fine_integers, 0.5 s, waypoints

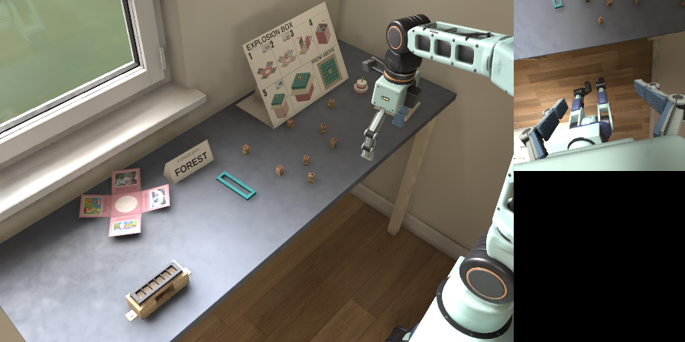R 364 -178 331, 0 0 -100, 0 -100 0, 138. Base. Camera 60 687 1108, 44 -55 -71, -79 -62 0
36397,-17752,33106,-31415,2,0,13800,0,0,0

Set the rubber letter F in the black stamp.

36397,-17752,33106,-31415,2,0,13800,2686,-630,0
